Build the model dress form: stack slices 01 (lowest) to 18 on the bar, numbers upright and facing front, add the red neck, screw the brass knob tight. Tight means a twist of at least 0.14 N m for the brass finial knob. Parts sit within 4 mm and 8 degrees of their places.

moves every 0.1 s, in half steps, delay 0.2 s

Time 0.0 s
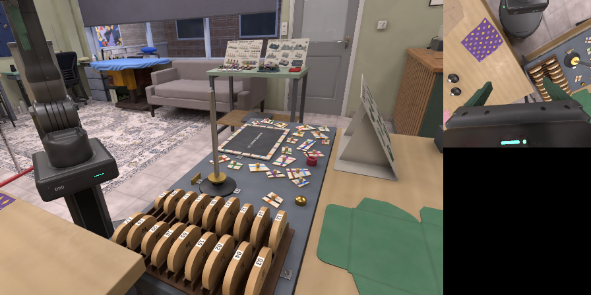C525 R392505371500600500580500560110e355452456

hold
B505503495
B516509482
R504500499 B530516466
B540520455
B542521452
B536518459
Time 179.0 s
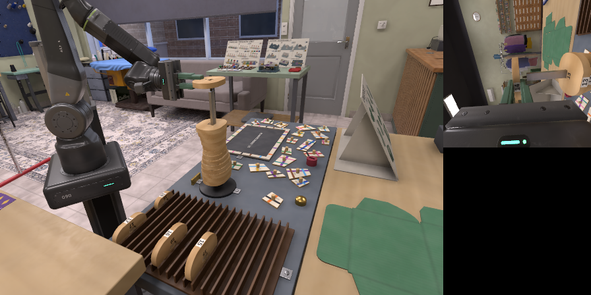C525 R484532426588500453500600500013e382453452

R498500499
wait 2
R498500499
R498504499
R498508499
R500510500
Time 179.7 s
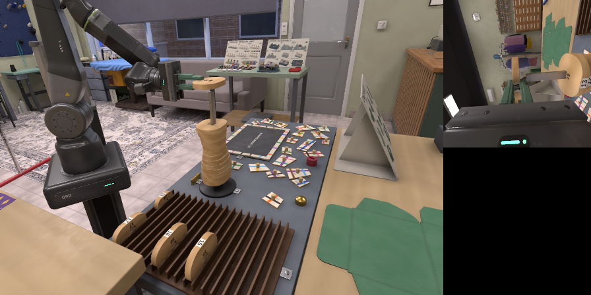C525 R484533425588500453500600500013e383453452

R500510500
R498510499
R498510499
R498510499
R498510499
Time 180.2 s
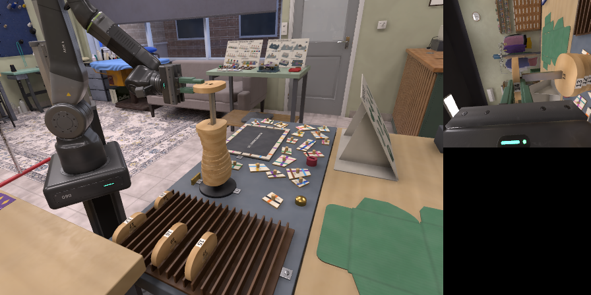C525 R484536425588500453500600500013e387453453

R498512499
R498510499
hold
hold
hold
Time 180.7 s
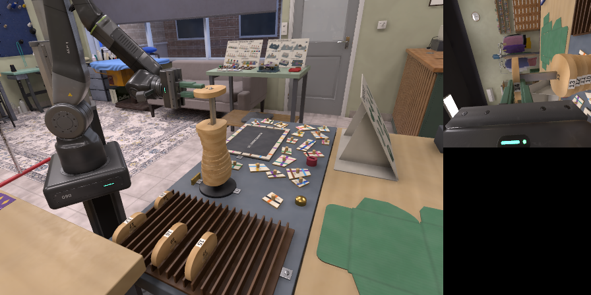C525 R484539425588500453500600500013e391454454

hold
hold
R498498499
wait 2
R498498499
hold
R498504499
R498534499
R498564499
R500574500
R498564499
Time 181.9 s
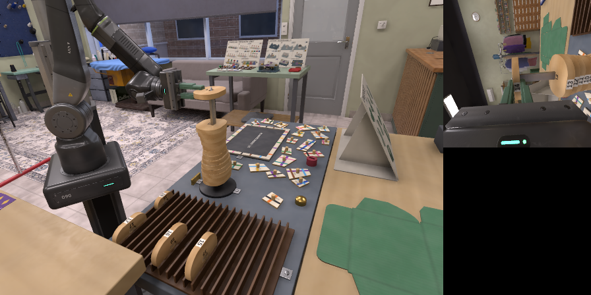C525 R484541425588500453500600500013e395455455

R498536499
hold
hold
hold
R498500499500500500511
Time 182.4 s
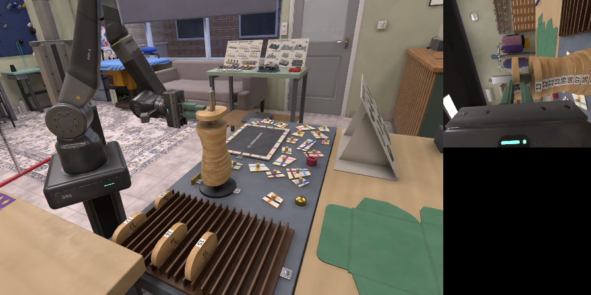C525 R484554425588500453500600500013e414462460

hold
hold
hold
hold
hold
hold
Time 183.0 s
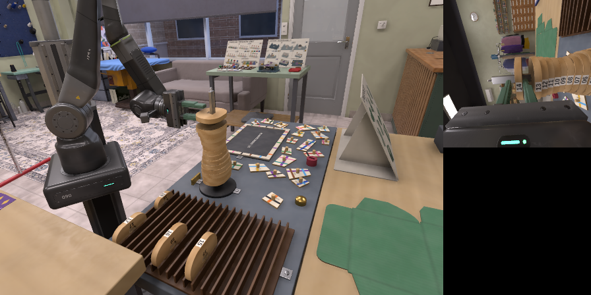C525 R484554425588500453500600500024e414462460

hold
R493500502
R489502504
R488504505
R489504504
R487502502
R487502502
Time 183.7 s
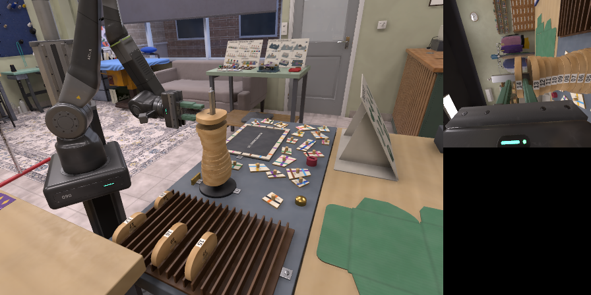C525 R482555426588500453500600500024e415462461

R488504505
R488504505
R488502505
R485500503
R477496499502500501500
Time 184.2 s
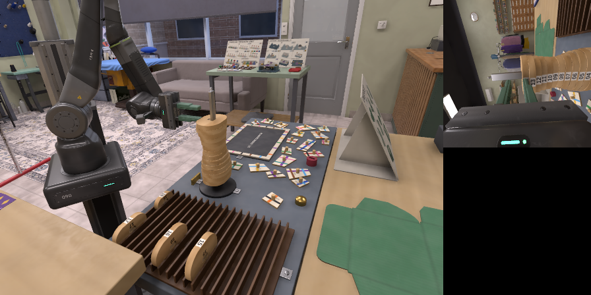C525 R479556428588500453500600500024e415463463

R468492488505500504500
R463494461510500513500
R464502431515500523500
R474518410521498534500
R488536403525496542500
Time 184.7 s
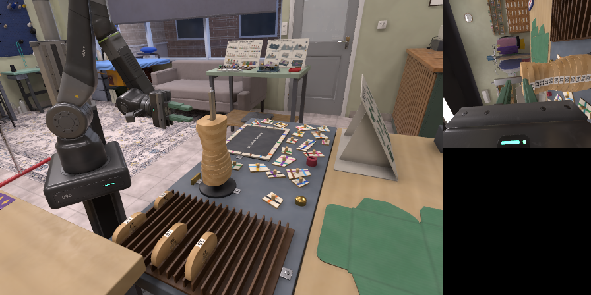C525 R473555423588508454493600505024e407459460

R504548399527498546500
R517554396527498549500
R525558396527498549500
R524560394527498549500
R521560395525498548500
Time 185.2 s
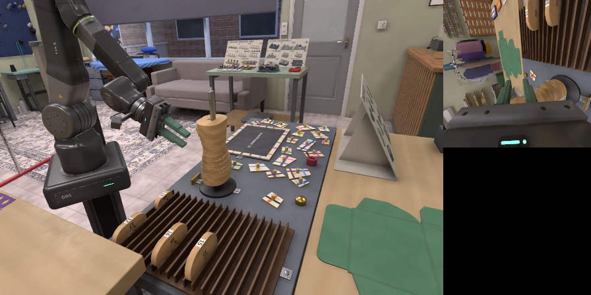C525 R473566396577551463455586525024e390454444

R517560394524500549500
R511558397524502549500
R509554403523502551500
R511544410523500551500
R511536415524500549500
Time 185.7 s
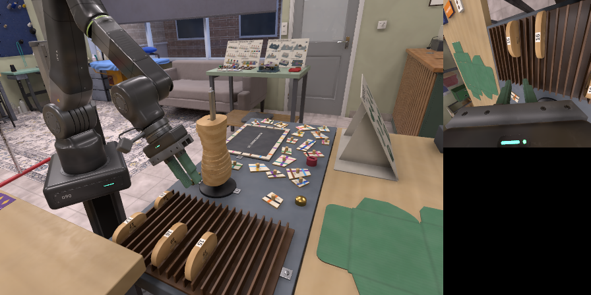C525 R479583366542589481422546542024e411463424

R511532422522500545500
R508530431516500540500
R506532447513500532500
R504532464509502521500
R500520482505502510500
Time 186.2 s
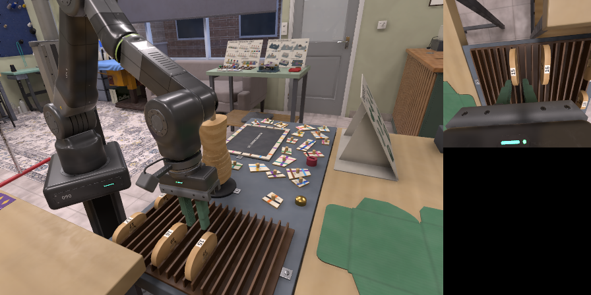C525 R482592348507600497412508546024e426478408

hold
hold
R499498502
hold
hold
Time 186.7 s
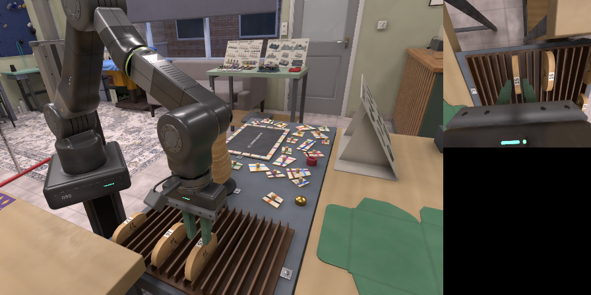C525 R483595344500600500412500547024e432485402

R499498502
hold
R499498502
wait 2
R499512502
R496528502
R496532502
R497526500
R499514502
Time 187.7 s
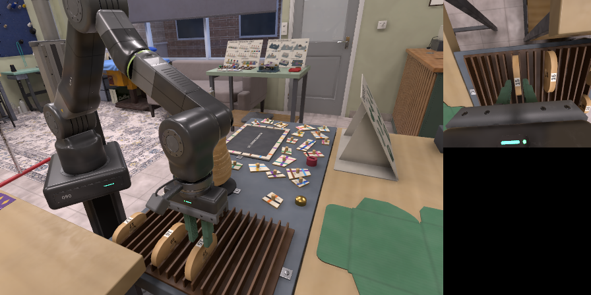C525 R483598344500600500412500547024e433486402

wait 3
R497498500
hold
hold
R497498500
hold
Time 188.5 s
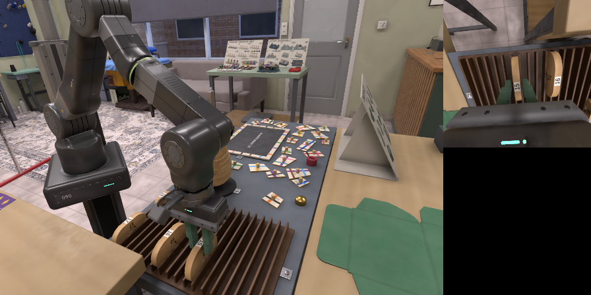C525 R483602344500600500412500547024e434488401

hold
R497498500500500500476
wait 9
R497466500
R497432500
R497404503
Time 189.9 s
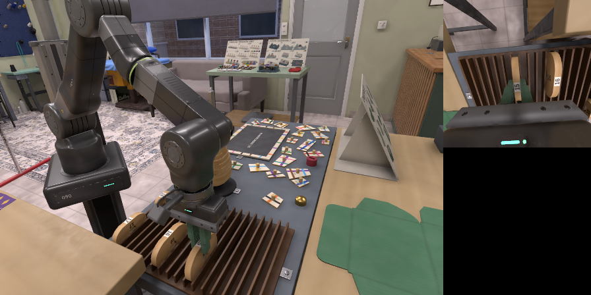C525 R483602344500600501412500547013e433487401

R498396506498500499500
R500396521493498484500
R502404541489496467500
R503420558487496457500
R505438565485498453500
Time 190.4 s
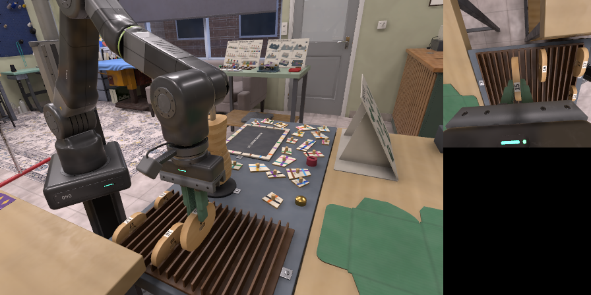C525 R483579346505600498412505546013e425477408

R507448569483498452500
R505446572482498450500
R502440575482498450500
R499434578480500452500
R500426581480500452500
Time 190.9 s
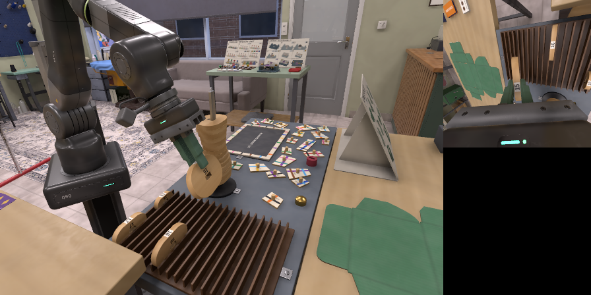C525 R485561365550585483424552539013e398457431

R501422582479500453500
R500420584478500452500
R500420589478500452500
R498426595476504454500
R498434601476506454500
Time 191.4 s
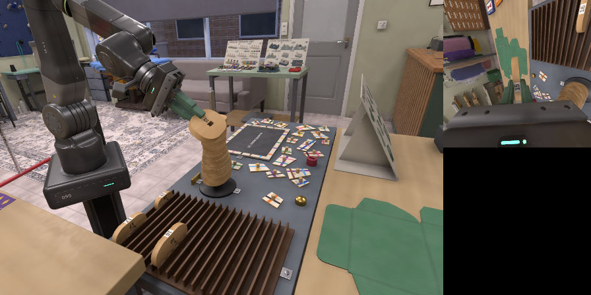C525 R485541387581551469456586525013e375452447

R499448607478508458500
R501462611477508462500
R501484601479508472500
R504502588483506480500
R506520558488504487500
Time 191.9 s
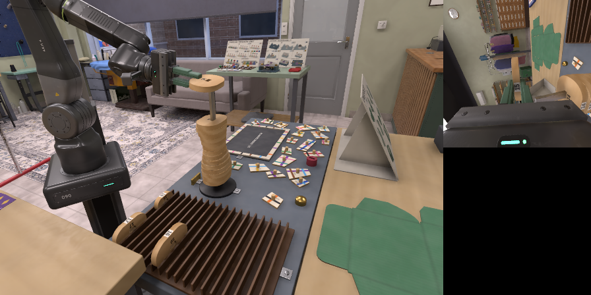C525 R484528414589510456492599507013e370452449

R505530531
R504522511
hold
R500500500
hold
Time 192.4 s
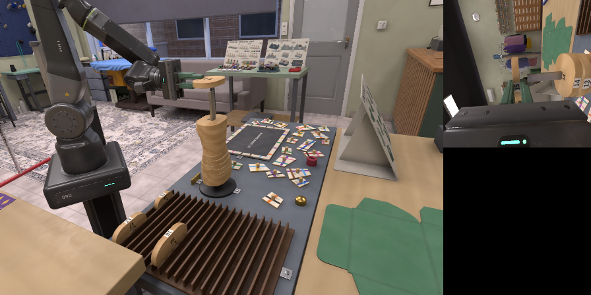C525 R484532425588500453500600500013e381453452

hold
hold
R500502497
hold
R501502498
hold
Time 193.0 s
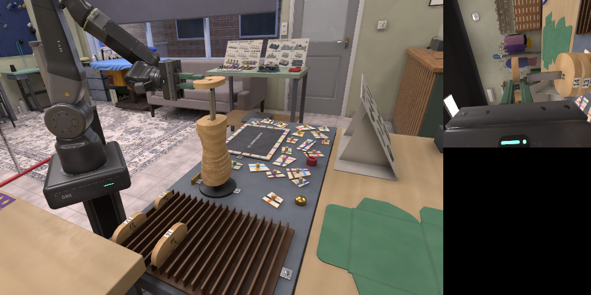C525 R485533425588500453500600500013e382453452

hold
R498498499
R498500499
R497504497
R497508497
R498508499
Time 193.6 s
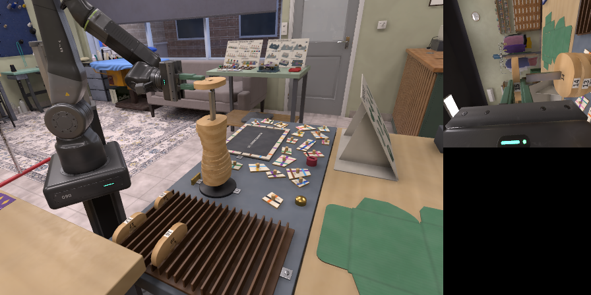C525 R485533425588500453500600500013e383453452

R498510499
R498510499
R498510499
R500510500
R500512500
